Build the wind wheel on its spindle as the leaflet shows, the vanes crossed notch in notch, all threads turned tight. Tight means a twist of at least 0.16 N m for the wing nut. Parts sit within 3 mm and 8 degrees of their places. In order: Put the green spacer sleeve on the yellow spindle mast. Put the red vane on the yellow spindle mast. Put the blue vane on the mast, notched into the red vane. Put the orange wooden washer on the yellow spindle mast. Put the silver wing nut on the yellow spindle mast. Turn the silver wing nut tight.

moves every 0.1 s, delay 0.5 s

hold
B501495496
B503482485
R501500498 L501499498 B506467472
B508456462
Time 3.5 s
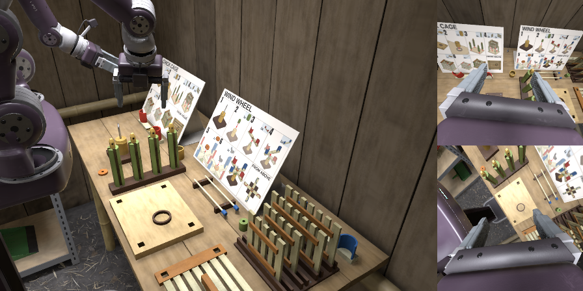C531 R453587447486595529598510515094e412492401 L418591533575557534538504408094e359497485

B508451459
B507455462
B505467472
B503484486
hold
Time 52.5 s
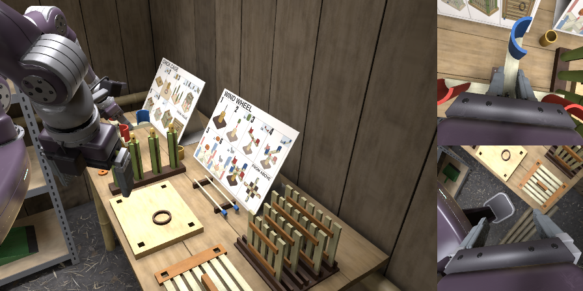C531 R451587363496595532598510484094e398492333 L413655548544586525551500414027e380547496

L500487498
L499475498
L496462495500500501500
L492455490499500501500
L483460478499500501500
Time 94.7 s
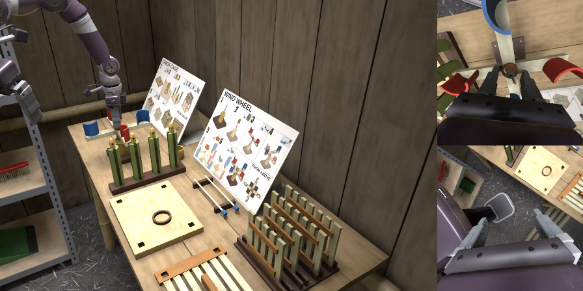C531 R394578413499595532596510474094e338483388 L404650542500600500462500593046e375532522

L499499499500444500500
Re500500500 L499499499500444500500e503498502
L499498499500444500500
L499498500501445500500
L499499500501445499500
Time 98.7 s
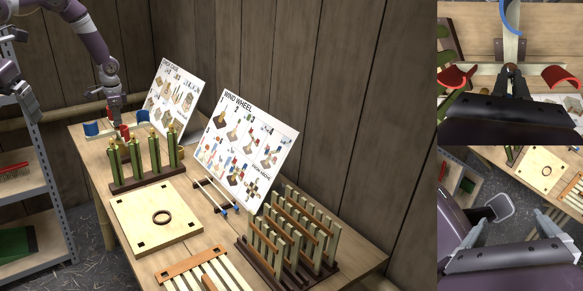C531 R394578413499595532596510474094e338483388 L404650542501600500485500599016e375532522

L499499499500556500500
L499499499500556500500
L499499499500556500500
L499499499500555500500
L499499499500555500500
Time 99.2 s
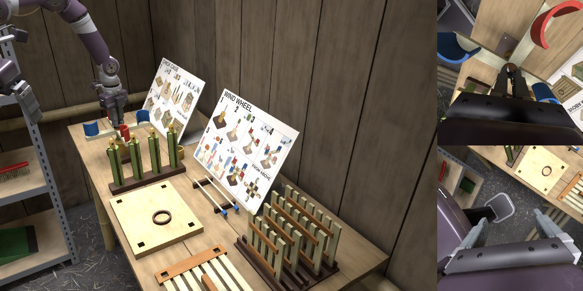C531 R394578413499595532596510474094e338483388 L404650542500600500578500563015e375532522

L499498499500552500500
L499498499500533500500
L499498499500512500500
hold
hold
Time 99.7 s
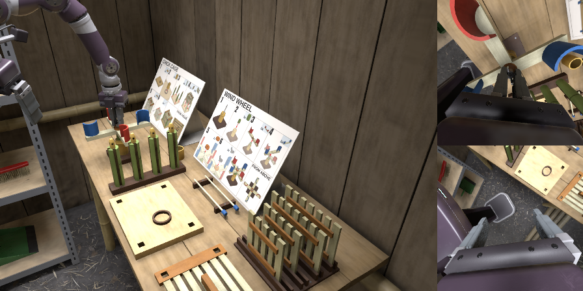C531 R394578413499595532596510474094e338483388 L404650542500600500594500465015e375532522

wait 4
L499498499500500500531
hold
hold
hold
L499499500500488500500
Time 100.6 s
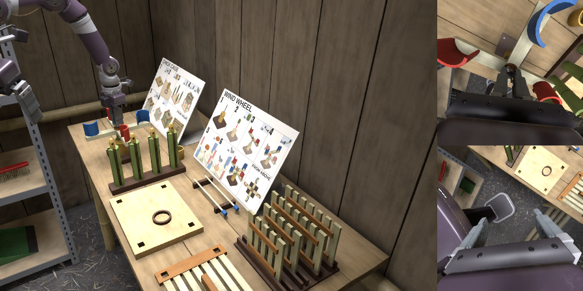C531 R394578413499595532596510474094e338483388 L404650542500600500573500432016e375532522

L499499500500466500500
L499499499501450500500
L499499499501445500500
L499498499500444500500
L499498499500444500500
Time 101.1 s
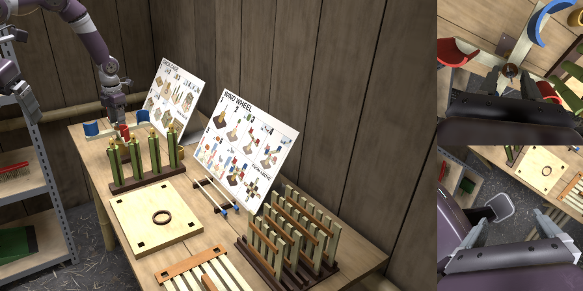C531 R394578413499595532596510474094e338483388 L404649542500600500574500433047e375532522

L499499499500444500500
Re500500500 L499499499500444500500e503499502
L499499499500445500500
L499499499500444500500
L499499499500444500500
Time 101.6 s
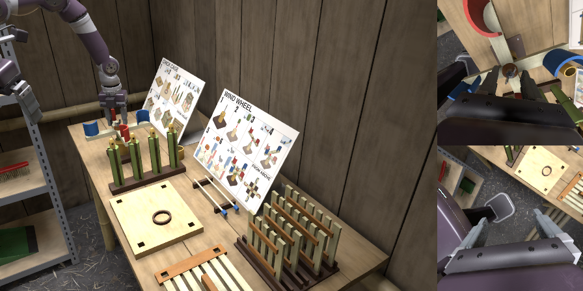C531 R394578413499595532596510474094e338483388 L404649542500600500598500520047e375532522

L499499499501444500500
L499499499501444500500
L499499499500445500500
L499499499500445499500
L499499499500444499500
